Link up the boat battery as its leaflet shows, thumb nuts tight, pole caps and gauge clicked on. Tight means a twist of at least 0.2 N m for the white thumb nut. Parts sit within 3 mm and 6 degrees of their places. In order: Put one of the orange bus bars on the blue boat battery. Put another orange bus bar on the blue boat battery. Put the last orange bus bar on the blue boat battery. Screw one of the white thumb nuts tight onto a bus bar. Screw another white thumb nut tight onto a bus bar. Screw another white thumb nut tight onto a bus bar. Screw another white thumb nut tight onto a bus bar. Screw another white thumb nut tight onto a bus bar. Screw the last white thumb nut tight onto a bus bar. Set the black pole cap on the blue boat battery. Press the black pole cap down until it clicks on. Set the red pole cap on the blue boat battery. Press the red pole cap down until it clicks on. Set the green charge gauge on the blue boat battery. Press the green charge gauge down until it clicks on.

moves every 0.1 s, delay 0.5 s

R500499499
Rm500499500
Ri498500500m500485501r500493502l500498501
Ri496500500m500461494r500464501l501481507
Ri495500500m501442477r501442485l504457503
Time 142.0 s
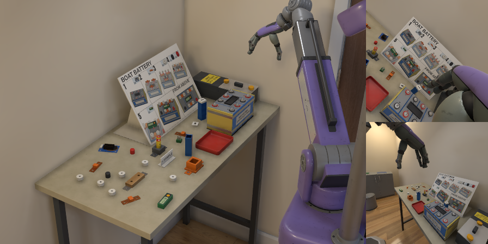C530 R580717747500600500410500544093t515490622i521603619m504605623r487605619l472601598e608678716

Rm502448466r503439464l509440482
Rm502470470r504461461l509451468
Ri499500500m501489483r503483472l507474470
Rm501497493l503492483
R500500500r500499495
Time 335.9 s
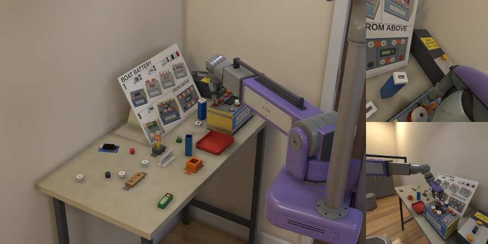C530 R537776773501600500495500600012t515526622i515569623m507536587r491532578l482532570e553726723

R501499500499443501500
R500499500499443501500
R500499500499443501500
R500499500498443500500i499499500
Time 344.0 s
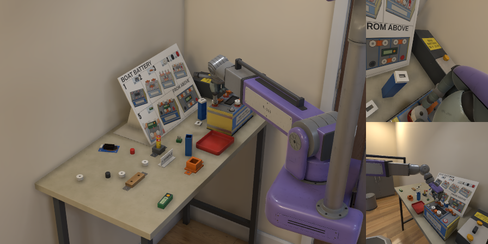C530 R537777773499600500535500594004t514531621i515564622m506533578r492530571l483531563e544727723

R499501501499556500500t503506499i500495499
R500500500499538500500t501501500i500498500r500500499
R500499500t499498500i500501500r500500501
R500499500t500497500r499500500
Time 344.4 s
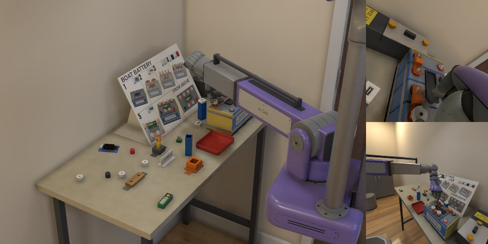C530 R537777772500600500593500537003t514531621i515564622m506533578r492530571l483531563e526727737

Ri500501500r500500499
R500499499t500497500i500501500r500500499
Rt500497500i500503500
Ri499504500
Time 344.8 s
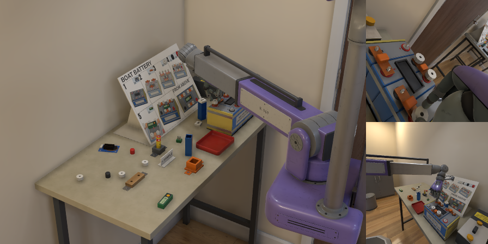C530 R537777773500600500599500484002t514532621i516564622m506533578r492530571l483531563e522727752

R501499499500490500500i499504500
R501498499500469500500m500501502r500500501l500500502
R501497499500453500500t501499501m500501503r499501503l500500504
R501498499500447500500m500501503
R500499499501445500500m500501503r499501503l500500504
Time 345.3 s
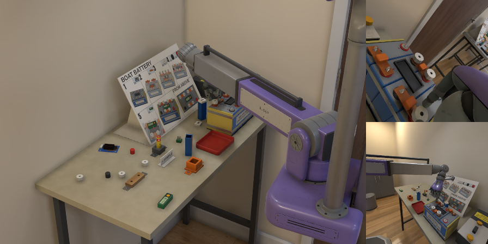C530 R537777773500600500599500483007t514528621i516567623m506533578r492530571l483531563e522727752

R500499499501445500500t500499500m500501503r500501502l500501502
R501498499501446500500t500499500m500501503r500500502l500501502
R501498500501445501500m500501503r500500502l500501502
R501499500501446501500m500501503r500500501l500501502
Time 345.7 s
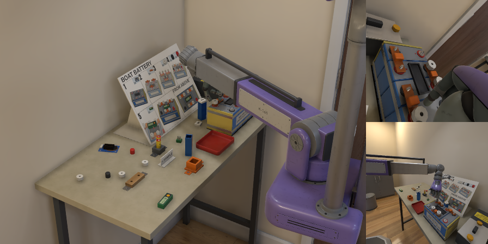C530 R537777773500600499594500534011t515527621i515570623m506534580r492531574l483531566e527726737

R501499500501445501500l500501502
R501498500501445502500m500501502
R501498500501445502500m500500501
R501499500500445501500
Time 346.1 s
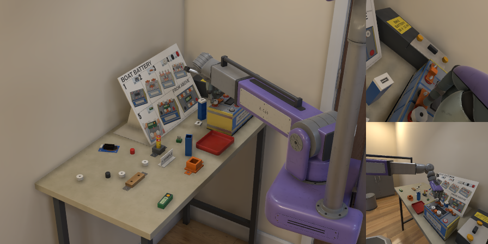C530 R537777773501600499540500592012t515526622i515570623m506535584r491531577l482531568e544726724

R501499500500445501500
R501499500499445502500
R500501500499446501500
R500503501499455500500
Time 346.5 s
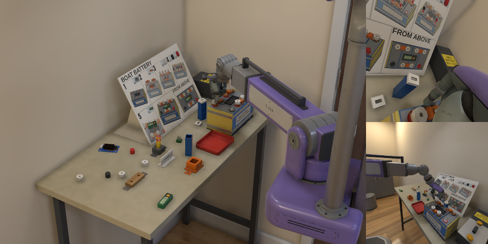C530 R537777772501600500460500592013t515526622i515570623m506536586r491532578l482532570e562726727

R500506500499477500500
R500506499t500503500i500498500
R501503499t500504500i501495500
Rt500504500i500497500
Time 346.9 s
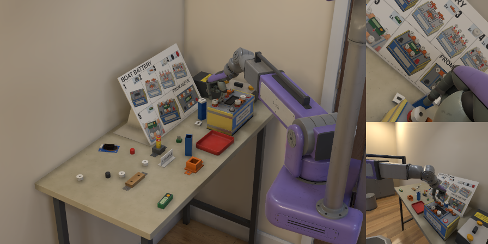C530 R537777772501600501406500533013t515526622i515570623m506536587r491532578l482532570e571726745

Rt500504500i500496499
Rt500504500i500496499
Rt500503499
Rt502518493i503481495m500499497r500499497l501500498
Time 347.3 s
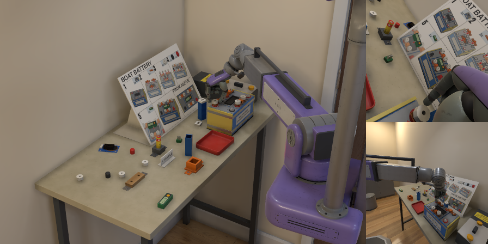C530 R537779772501600501400501503011t515527622i515569623m506536587r491532578l482532570e571728751

Rt504531485i506467488m500498496r500499496l501499496
R500499499500505501500t505536481i507462484m500498496r500499496l502499496
R500499499500517500500m500498496r500499496l502499496
R500499499500522500500t505535481m500498496r500499496l502500496
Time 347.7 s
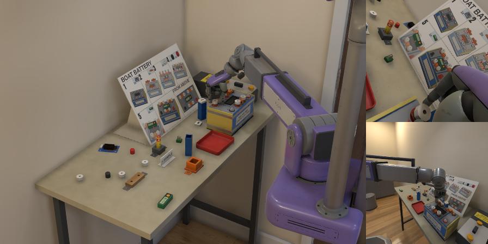C530 R537779773501600500400501503006t515530622i515566622m506536587r491532578l482532570e571728751

R500499500500517500500m500499496r500499496l501499496
R500499500500510500500t508534482i506465485m500499496r500499496l501499496
R500499500501507500500t509532483i505467486m500499496r500499496l500499496
R500499500501507500500t510531484i505468487m500499496r500499496
R500499500500507500500t510530485i505470488m500499496r500499496
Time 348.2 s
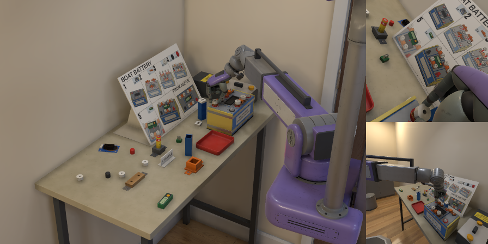C530 R537779772500600500402501519002t513532621i516564622m507534582r492530574l483531565e571728746

R500499500500507500500t510529486m500499496r500500496l500501499
R500499500500507500500i505471489m500500497r500500496l500501499
R501499500500507500500i505472490m500500497
R501499500500507500500t509529486r500500497
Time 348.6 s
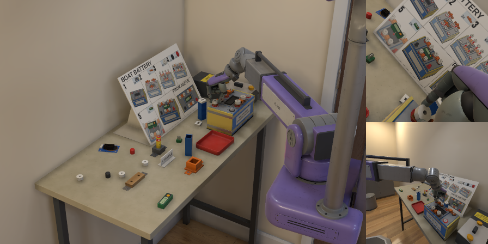C530 R537779772500600500406500534002t511532621i517563622m507532577r492529570l484530559e571728742

R500499500501507500500m500501498r500500497
R500499500501507500500t508527487i504473490
R500499499500507500500t508525489i503477492l501500500
R500499499500507500500t509522491i502480494
